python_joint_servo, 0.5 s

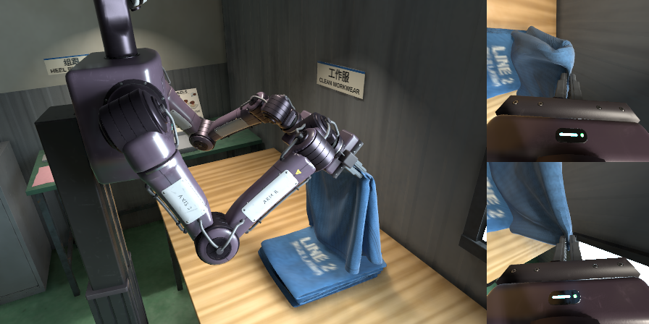R joints 20 7 -3 109 -58 -77 147, 606 -145 403, 70 11 -70, 69 11 71, 6. L joints 33 13 -40 107 -32 -94 -10, 579 42 401, 69 10 -71, 70 11 70, 5. Torso joints 944. Base. Camera 146 -860 842, 18 88 -44, 97 -23 -6
right.servo_j([0.351, 0.114, -0.056, 1.907, -1.013, -1.347, 2.564])
right.gripper.move(0.006)
left.servo_j([0.573, 0.229, -0.694, 1.862, -0.560, -1.639, -0.175])
left.gripper.move(0.005)
torso.move(0.944)
base.move(0.000, 0.000, 0.000)

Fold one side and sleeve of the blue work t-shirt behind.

right.servo_j([0.430, -0.008, 0.021, 1.872, -1.096, -1.449, 2.534])
right.gripper.move(0.000)
left.servo_j([0.595, 0.188, -0.648, 1.862, -0.467, -1.678, -0.322])
left.gripper.move(0.003)
